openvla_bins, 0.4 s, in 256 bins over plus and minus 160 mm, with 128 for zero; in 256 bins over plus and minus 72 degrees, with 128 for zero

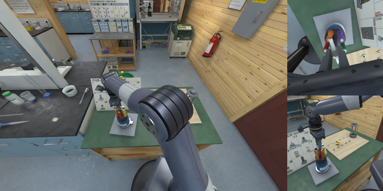R -160 73 627, 0 66 75, 2 -75 66, 17. Base. Head 33 49. Camera 774, 0 -66 -75

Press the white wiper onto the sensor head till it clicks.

128 132 133 128 128 128 0 128 128 128 128 128
